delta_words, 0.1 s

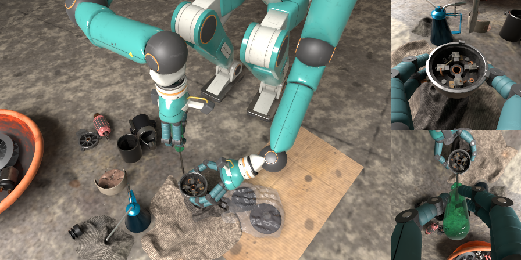R -58 544 426, 1 100 2, -25 3 -97, 13, tips 0 -16 145, 12 11 146, -12 16 145. L -30 768 411, -89 44 -10, -9 3 100, 73, tips 0 47 145, 12 -43 147, -12 -43 146. Camera 846, -3 78 63, 100 4 0

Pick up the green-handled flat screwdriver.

R left 15 down 11 near 3 tipaway 1 cw 6 tipright 4 close 13t500527486i500482492m500472485 L right 0 tipleft 1 close 15t500466493i500531494m500528495
